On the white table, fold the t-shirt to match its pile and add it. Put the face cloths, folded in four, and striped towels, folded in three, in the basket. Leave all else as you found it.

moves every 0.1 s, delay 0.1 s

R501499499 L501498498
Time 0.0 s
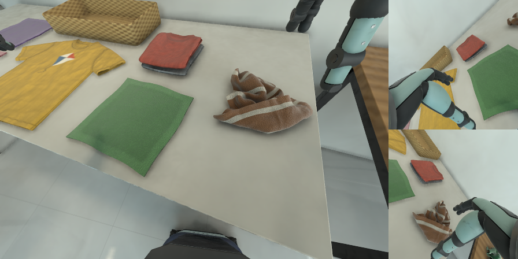C558 R526520285500600500511500599081t513490603i518589604m503590605e596492252 L422526295500600500490500401081t513510603i518411604m503410605e368523238 E506532

E510497
E534489
E567479
E598469
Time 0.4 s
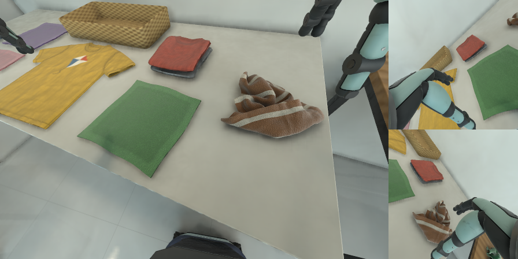C555 R533521281500600500522500598081t513490603i518589604m503590605e599493240 L430526302500600500479500402081t513510603i518411604m503410605e370524252 E513530

E619462
E626460
E616463
E590472
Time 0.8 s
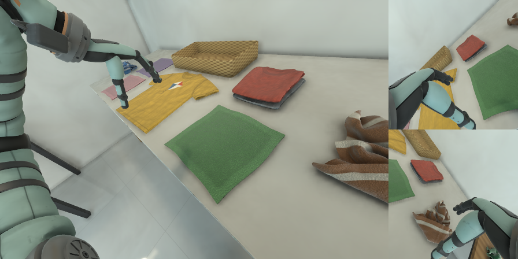C538 R553526257500600500565500576081t513490603i518589604m503590605e592499189 L473532323500600499435500424081t513510603i518411604m503410605e396529307 E543521

E555483
hold
hold
hold
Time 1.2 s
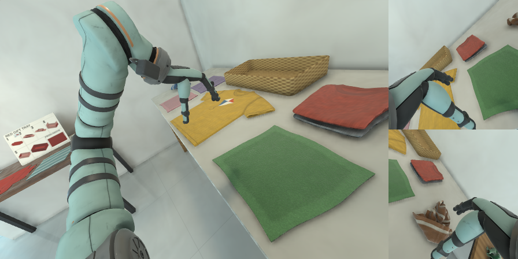C531 R557529245500600500578500562081t513490603i518589604m503590605e582501172 L491534326500600499422500438081t513510603i518411604m503410605e412532325 E554517

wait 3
R499498498 L499498499
R499494498e498496498 L498494498e499495499
R498487497501500499500e495487495 L498487497501500499500e496486496
R497480497e493479494 L497481497e493476493
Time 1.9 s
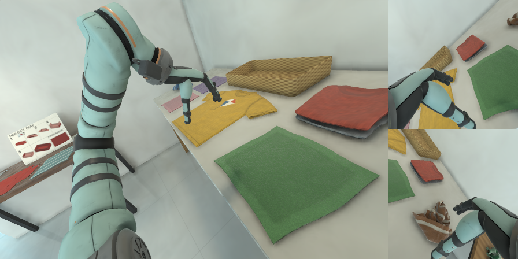C531 R557529245500600500579500562081t513490603i518589604m503590605e581499170 L491534326500600499422500438081t513510603i518411604m503410605e412530325 E554517

R497476497e492475493 L497476496e491469491
R498474497e492474493 L498473497e492465490
R500475498e492475494 L499474498e492464490
R501477499e493476495 L500476499e491466490
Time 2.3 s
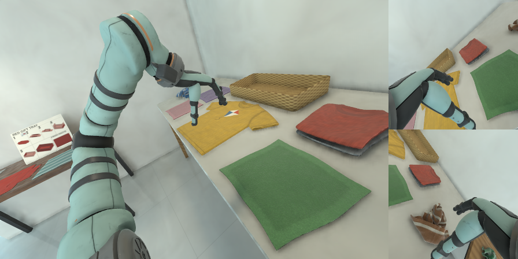C529 R563531248501600500580499561081t513490603i518589604m503590605e582500171 L498536331501600500421501439081t513510603i518411604m503410605e416529327 E554517

R501479499e494478495 L500479499e492467491
R500481499e495478496 L500481499e491468491
R500480499e494477496 L499480498e491466489
R500479499e494477496 L499479498e491464488
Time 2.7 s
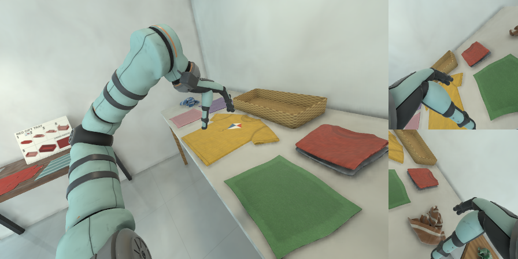C527 R570535253501600500580499560081t513490603i518589604m503590605e584503172 L506541336501600500420501440081t513510603i518411604m503410605e420528329 E554517

R500479499e494478496 L500478498e492463488
R500481499e494479497 L500480499e493463488
R501481499e495479497 L500481499e493463488
R501479499e494478497 L500478499e494459486
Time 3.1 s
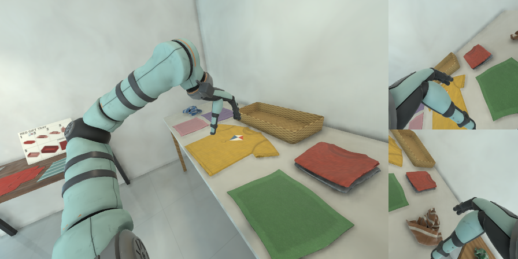C525 R575538256501600500581499559081t513490603i518589604m503590605e587506175 L512544340501600500420501441081t513510603i518411604m503410605e423526329 E554517

R500480499e494478497 L500479499e495458485
R500481499e495479498 L499480499e496459485
R501480499e494478498 L500480499e497458484
R501481499e494478498 L501481499500500500500e499458484
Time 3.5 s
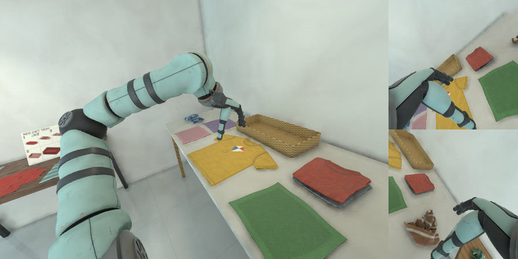C524 R582542261501600500581499559081t513490603i518589604m503590605e590508177 L519548344501600500419501441081t513510603i518411604m503410605e427521328 E554517

R501483499e495480498 L501482499e501460485
R501486500e496482499 L500486499e502463487
R501492500500500501500e498488500 L500491500500500500500e502473490
R501497499 L501497500e503486494
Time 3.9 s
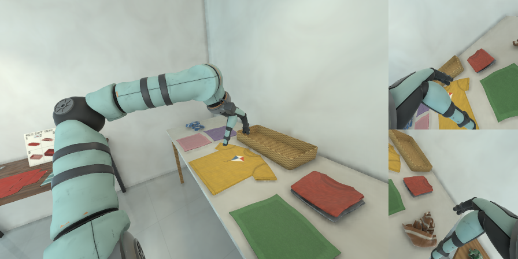C522 R588546264501600500581499558081t513490603i518589604m503590605e592510180 L525552348500600500419500441081t513510603i518411604m503410605e433515326 E554517

hold
L500498499500500500500
R499497499
hold
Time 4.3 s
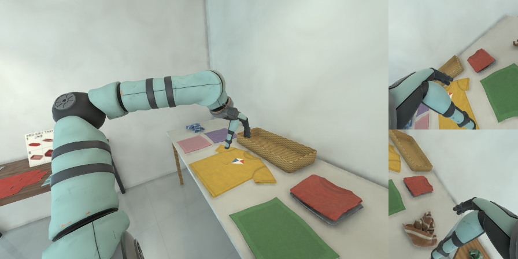C522 R589548265500600500581500558081t513490603i518589604m503590605e593511180 L527554349500600499419500441081t513510603i518411604m503410605e434513325 E554517

hold
B500503499
B501509498
L499498500 B502516497
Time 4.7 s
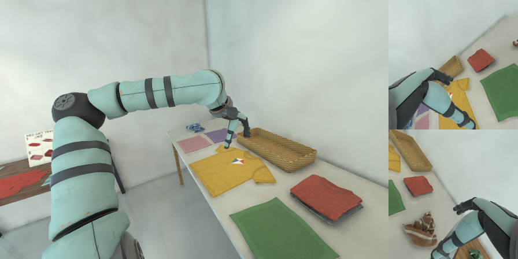C522 R589548265500600500581500558081t513490603i518589604m503590605e592511181 L527553349500600500419500441081t513510603i518411604m503410605e433513326 E554517

B502522496
B503527495
B504533494
B504538493
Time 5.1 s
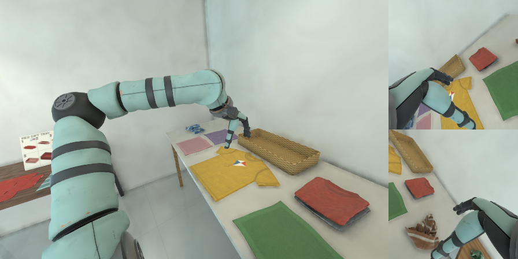C522 R589548265500600500581500558081t513490603i518589604m503590605e592511181 L527553349500600500419500441081t513510603i518411604m503410605e434513325 E554517

B504543492
B505547491
B506552491
B506556490
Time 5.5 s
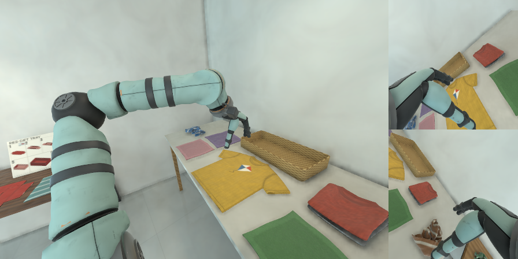C522 R589548265500600500581500558081t513490603i518589604m503590605e593511181 L527553349500600500419500441081t513510603i518411604m503410605e434513325 E554517

B506560489
B507563488
B508565488
B508567487
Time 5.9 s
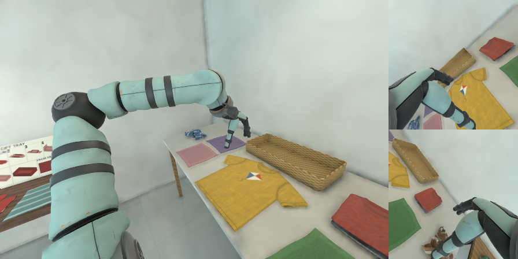C522 R589548265500600500581500558081t513490603i518589604m503590605e591511183 L527553349500600500419500441081t513510603i518411604m503410605e433513328 E554517

B507570487
B507571487
B508571487
B508571486
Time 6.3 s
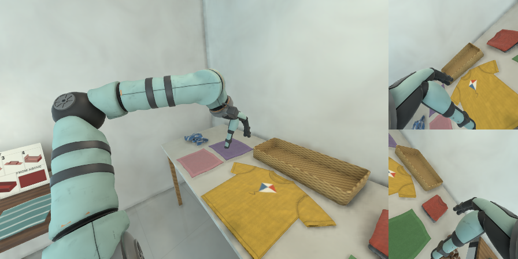C522 R589548265500600500581500558081t513490603i518589604m503590605e591510183 L527553349500600500419500441081t513510603i518411604m503410605e433513328 E554517

B508572486
B508570487
B508569488
B508568488
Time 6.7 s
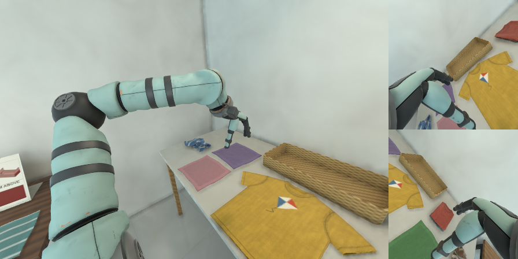C522 R589548265500600500581500558081t513490603i518589604m503590605e591510183 L527553349500600500419500441081t513510603i518411604m503410605e433513328 E554517

B508565488
B507562488
B506558489
B506555489
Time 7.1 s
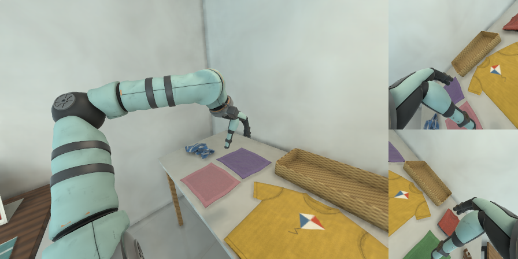C522 R589548265500600500581500558081t513490603i518589604m503590605e592510181 L527553349500600499419500441081t513510603i518411604m503410605e433513327 E554517

B506551490
B505547491
B504542493
B504537493
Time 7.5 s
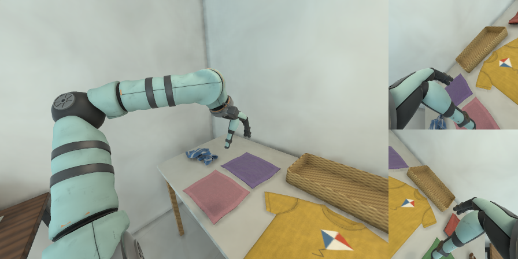C522 R589548265500600500581500558081t513490603i518589604m503590605e592510181 L527553349500600499419500441081t513510603i518411604m503410605e433513326 E554517

B503531494
B502525495
B502519496
B502514498
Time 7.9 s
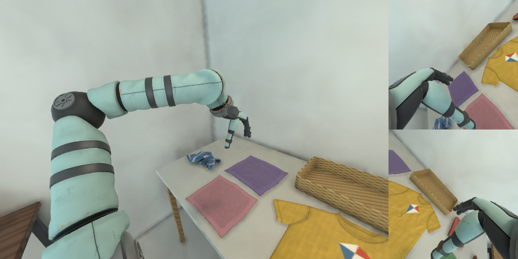C522 R589548265500600500581500558081t513490603i518589604m503590605e593510179 L527553349500600499419500441081t513510603i518411604m503410605e435513323 E554517

B501508499
hold
hold
hold
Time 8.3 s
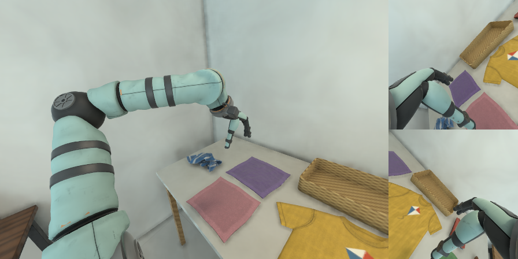C522 R589548265500600500581500558081t513490603i518589604m503590605e593510179 L527553349500600499419500441081t513510603i518411604m503410605e434513324 E554517

hold
hold
hold
E487506
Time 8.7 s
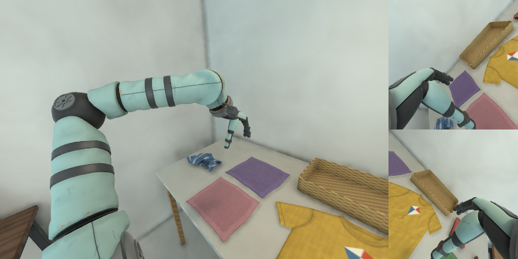C522 R589548265500600500581500558081t513490603i518589604m503590605e593510180 L527553349500600500419500441081t513510603i518411604m503410605e434513325 E554517

E461520
E427537
E396553
E374563
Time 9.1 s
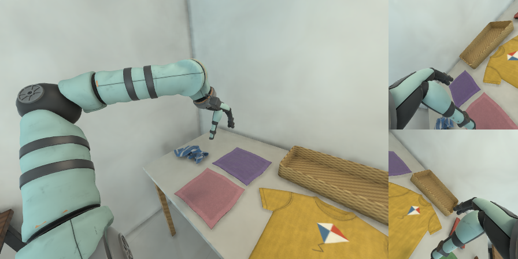C529 R580545282500600500568500573081t513490603i518589604m503590605e600508200 L503550353500600500432500427081t513510603i518411604m503410605e416510311 E543523

E366567
E373564
E394554
E427537
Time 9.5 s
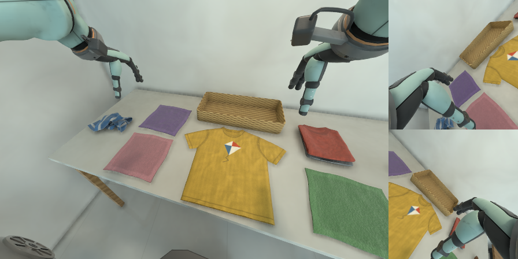C548 R538538320500600500519500598081t513490603i518589604m503590605e600501261 L435544339500600500481500402081t513510603i518411604m503410605e385504257 E511539

hold
hold
hold
hold
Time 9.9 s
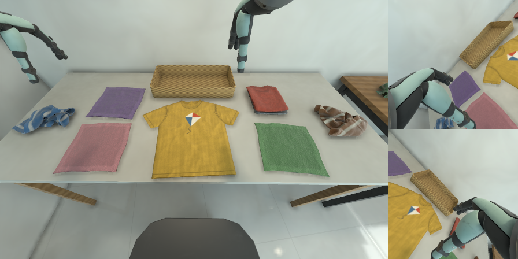C553 R521537327500600500501500600081t513490603i518589604m503590605e592499280 L416542327500600500499500400081t513510603i518411604m503410605e381502237 E500545

hold
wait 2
L499498499
L493498500501498499500
L482498502503495497500
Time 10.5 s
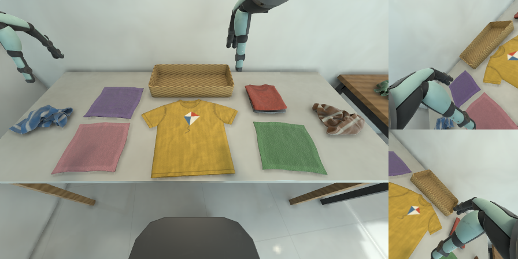C553 R520536327500600500500500600081t513490603i518589604m503590605e592499281 L414542326501600500501500400081t513510603i518411604m503410605e381503236 E500545

L469500504504492494500
L460505507504490492500
L456515512504489491500e477540504
L460527517502489490500e478548512
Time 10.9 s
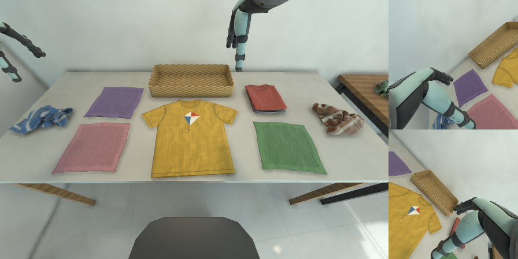C553 R520536327500600500500500600081t513490603i518589604m503590605e592499281 L401544330511599506513505401081t513510603i518411604m503410605e373513236 E500545

L473539524500490489500e482557524
L492550532498493490500e490561538
Re499502502 L516555540496498493500e501559551
L541553547495502497500e514552562
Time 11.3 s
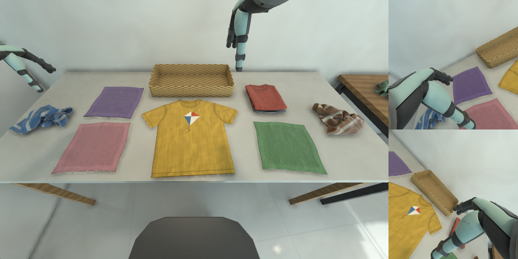C553 R520536327500600500500500600081t513490603i518589604m503590605e592499281 L393563343526596506526500403081t513510603i518411604m503410605e366536245 E500545

L563546547495506502500e527541568
L579536543496509506500e539529570
L586524537499511509500e546516565
L585513528501511512500e549506556
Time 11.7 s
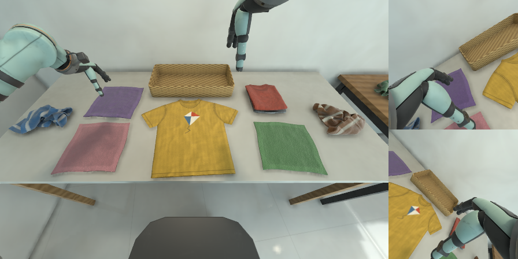C553 R520536327500600500500500600081t513490603i518589604m503590605e592500280 L421582362522597496515492401081t513510603i518411604m503410605e377554273 E500545

L577505519503510513500e548500546
L564499513505509512500e542496534
L548497507505507509500e533494524
L529497503503504505500
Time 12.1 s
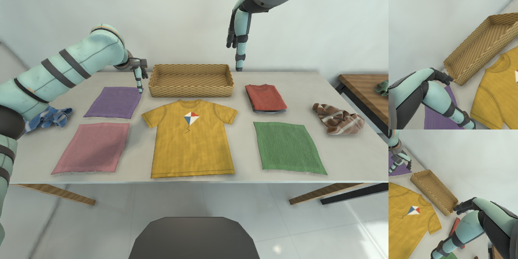C553 R520536327500600500500500600081t513490603i518589604m503590605e591499280 L453585371502600499501499400081t513510603i518411604m503410605e399554295 E500545

L512498500501502502500
L503498499
L500498499501500500500
hold
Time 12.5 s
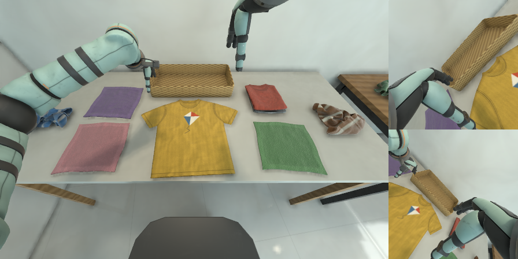C553 R520536327500600500500500600081t513490603i518589604m503590605e592499280 L456585371500600500499500400081t513510603i518411604m503410605e402553297 E500545

hold
R500499498500500501500
R497501497498500503500
R491504496496500506500e499502503
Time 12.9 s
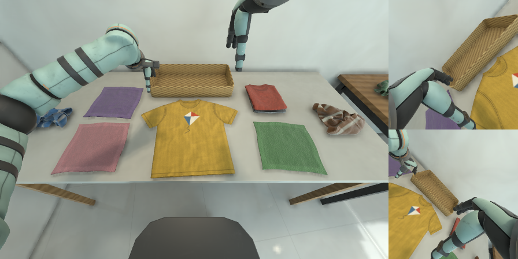C553 R520537326498600499500501600081t513490603i518589604m503590605e592500281 L456585371500600500499500400081t513510603i518411604m503410605e402553297 E500545

R485506494493501511500e499503503
R479508491489502516500e499505505
R474509489486503520500e500509508
R469507486482505525500e500511509
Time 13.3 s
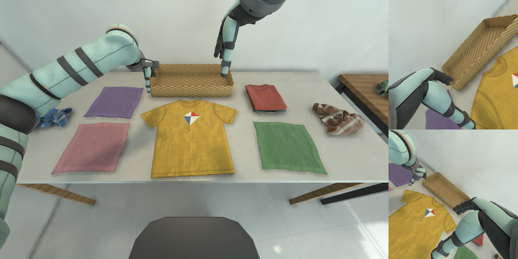C553 R510541323475596484501517599081t513490603i518589604m503590605e591502283 L456585371500600500499500400081t513510603i518411604m503410605e402553297 E500545

R465504483478508529500e501514510
R461497482473511533500e501515510
R459489484468514536500e501517511
R460480488462518538500e500519512
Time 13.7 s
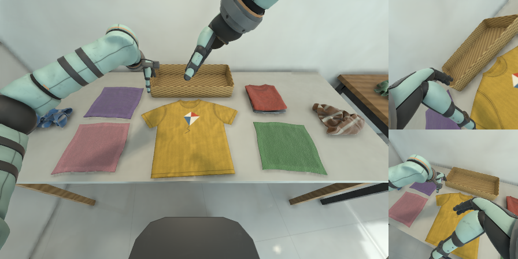C553 R494540316437568462500549587081t513490603i518589604m503590605e591506285 L456585371500600500499500400081t513510603i518411604m503410605e402553297 E500545

R464471495455522540500e502520511
R470464506449525541500e502524512
R478461520444528541500e502526512
R488463534438530541500e500526512
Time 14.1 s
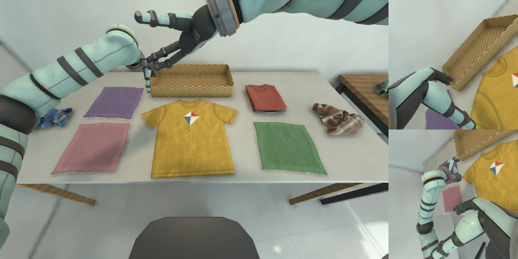C553 R477525317405491471479590538081t513490603i518589604m503590605e592513290 L456585371500600500499500400081t513510603i518411604m503410605e402553297 E500545

R500471548432530541500e501529512
R511485558426530541500 L500498498
R519503561422529541500
R522521557422527541500
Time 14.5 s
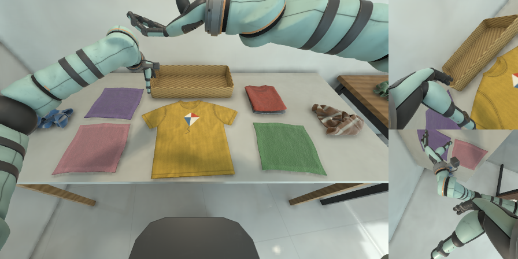C553 R481516346440452564422551464081t513490603i518589604m503590605e592529296 L456586371500600500499500400081t513510603i518411604m503410605e402554297 E500545

R523536549425525540500e495536510
R525547540429525539500e495533508
R529553534433528538500e495532506
R533557531437532536500e493528505
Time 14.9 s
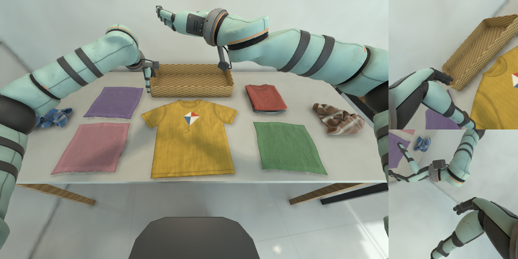C553 R493537366483526595407464494081t513490603i518589604m503590605e590542299 L456585371500600500499500400081t513510603i518411604m503410605e402553297 E500545

R538558528444536531500e492521504
R541556523450538525500e491515504
R540551515457537521500e492511503
R537546506463535516500e493509503
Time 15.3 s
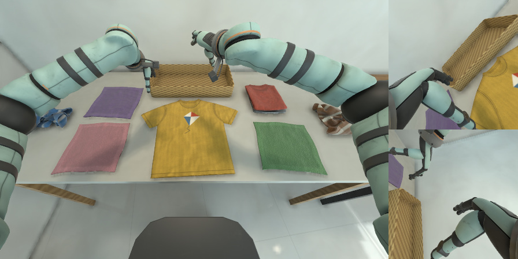C553 R511564375502585553445457571081t513490603i518589604m503590605e587550300 L456585371500600500499500400081t513510603i518411604m503410605e402553297 E500545

R532539499468532512500e493508503
R527532494473528509500e493507503
R521524492479523506500e493505502
R516518492484518504500e494504502
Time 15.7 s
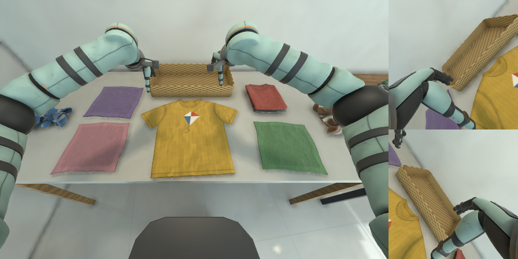C553 R523580372502599513486488598081t513490603i518589604m503590605e585552301 L456584371500600500499500400081t513510603i518411604m503410605e402553296 E500545

R511513493488513503500e495503501
R507508495492508502500e496503501
R504502497497504500500
hold
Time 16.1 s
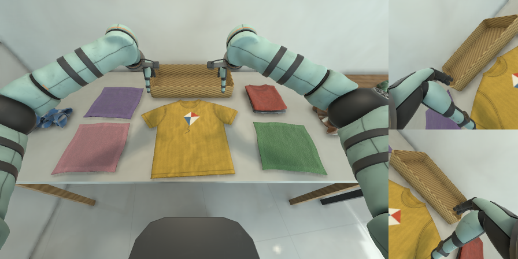C553 R526585371500600500500500600081t513490603i518589604m503590605e585553301 L456585371500600500499500400081t513510603i518411604m503410605e402553297 E500545

R500498499500500500500
hold
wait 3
R500497498
R501497497
